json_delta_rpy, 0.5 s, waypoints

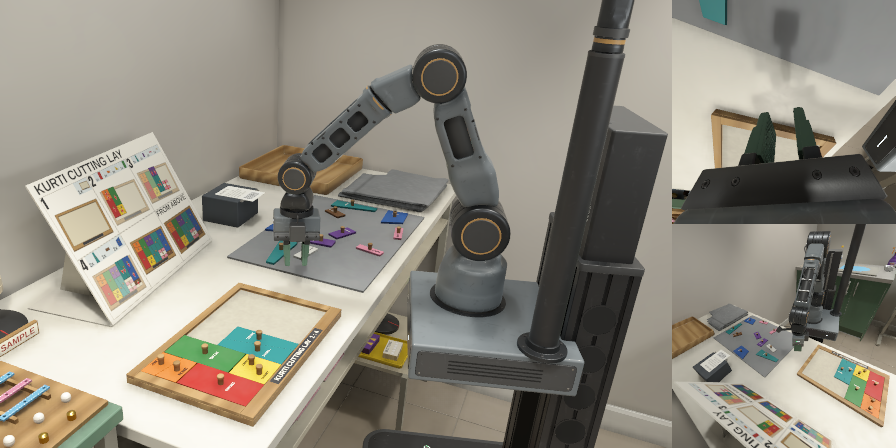R 431 -9 76, -1 1 -100, -98 -21 0, 25. Base. Camera 255 1140 651, 7 -92 -39, -99 -10 5

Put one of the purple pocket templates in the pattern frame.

{"arm": {"position": {"x": -23.7, "y": -189.5, "z": -12.1}, "rotation": {"roll": -0.2, "pitch": -0.2, "yaw": 3.8}}}
